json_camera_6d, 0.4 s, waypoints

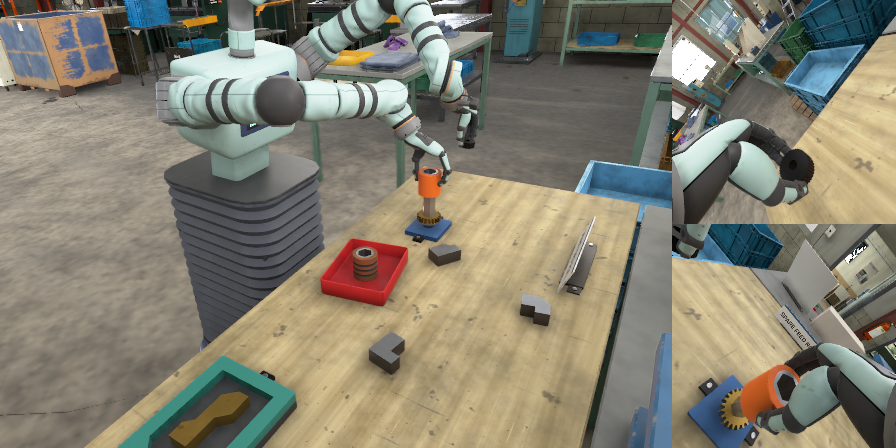R 217 -106 1105, 6 87 49, 88 19 -44, 44, tips 13 10 105, 18 67 105, 3 66 106. L 333 -216 1228, 6 87 48, -66 40 -63, 31, tips 13 -16 104, 18 -62 105, 3 -59 105. Base. Camera 594, -6 -87 -48
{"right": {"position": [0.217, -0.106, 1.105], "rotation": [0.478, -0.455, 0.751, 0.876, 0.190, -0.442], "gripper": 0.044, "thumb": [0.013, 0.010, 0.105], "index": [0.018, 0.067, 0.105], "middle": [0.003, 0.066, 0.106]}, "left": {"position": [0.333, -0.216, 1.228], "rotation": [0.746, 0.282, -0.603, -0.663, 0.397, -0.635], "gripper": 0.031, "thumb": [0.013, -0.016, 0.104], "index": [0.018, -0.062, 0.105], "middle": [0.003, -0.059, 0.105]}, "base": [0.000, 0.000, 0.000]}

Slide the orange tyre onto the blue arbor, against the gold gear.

{"right": {"position": [0.219, -0.083, 1.118], "rotation": [0.478, -0.455, 0.752, 0.876, 0.190, -0.442], "gripper": 0.029, "thumb": [0.015, 0.036, 0.100], "index": [0.018, 0.050, 0.102], "middle": [0.003, 0.056, 0.103]}, "left": {"position": [0.333, -0.216, 1.228], "rotation": [0.746, 0.282, -0.603, -0.663, 0.397, -0.635], "gripper": 0.016, "thumb": [0.014, -0.028, 0.102], "index": [0.017, -0.052, 0.103], "middle": [0.004, -0.056, 0.104]}, "base": [0.000, 0.000, 0.000]}
